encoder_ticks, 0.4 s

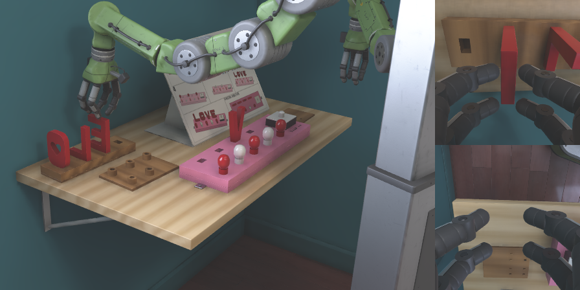R joints 33 -23 77 61 115 154 -29, 405 -408 175, 0 0 -100, -35 94 0, 30, tips 18 -23 146, 18 23 147, -18 23 146, -18 -23 147. L joints 12 37 17 50 140 118 51, 668 327 141, 14 3 -99, -22 97 0, 16, tips 18 17 146, 18 -15 145, -18 -15 146, -18 16 145. Torso joints 767. Base. Camera -723 1114 732, 69 -60 -40, -64 -76 4
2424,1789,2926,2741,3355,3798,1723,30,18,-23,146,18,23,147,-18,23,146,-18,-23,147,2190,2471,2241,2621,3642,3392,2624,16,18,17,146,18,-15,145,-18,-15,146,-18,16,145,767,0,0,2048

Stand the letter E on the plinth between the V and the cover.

2424,1789,2926,2741,3355,3798,1723,30,18,-23,146,18,22,147,-18,23,146,-18,-24,146,2189,2470,2213,2615,3670,3341,2652,23,18,19,146,18,-19,147,-18,-20,147,-18,19,146,767,0,0,2048
